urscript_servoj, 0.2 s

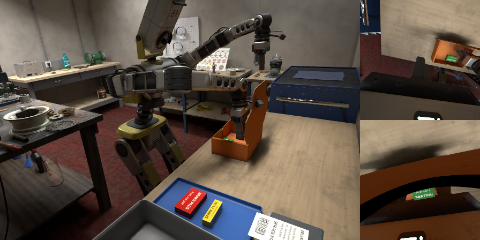R joints 99 6 -107 81 -86 74 -107, 479 26 90, 14 0 -99, 2 -100 1, 61. L joints 132 50 -113 84 -67 100 -149, 469 307 318, 6 0 -100, 0 -100 0, 0. Torso joints 369. Base. Camera 743 -816 508, -53 76 -37, 83 55 -6
servoj([1.7244, 0.1031, -1.8648, 1.4076, -1.5058, 1.2890, -1.8672]) # right
rq_move(114) # right
servoj([2.3013, 0.8656, -1.9754, 1.4585, -1.1642, 1.7424, -2.5989]) # left
rq_move(255) # left
set_torso([0.369])
set_base([0.000, 0.000, 0.0000])

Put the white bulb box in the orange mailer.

servoj([1.6554, 0.0963, -1.9188, 1.3815, -1.5600, 1.2136, -1.8670]) # right
rq_move(118) # right
servoj([2.3023, 0.8655, -1.9745, 1.4552, -1.1625, 1.7445, -2.6010]) # left
set_torso([0.368])
set_base([0.000, 0.000, 0.0003])
